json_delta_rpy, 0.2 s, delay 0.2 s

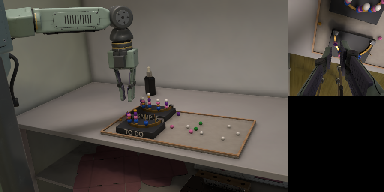R 749 -62 120, -1 0 -100, 4 -100 0, 16. Base. Camera -147 -409 431, 90 29 -32, 28 -96 -8

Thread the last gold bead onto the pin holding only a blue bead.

{"arm": {"position": {"x": 12.6, "y": 17.1, "z": -2.7}, "rotation": {"roll": -0.2, "pitch": 0.3, "yaw": 18.6}}}
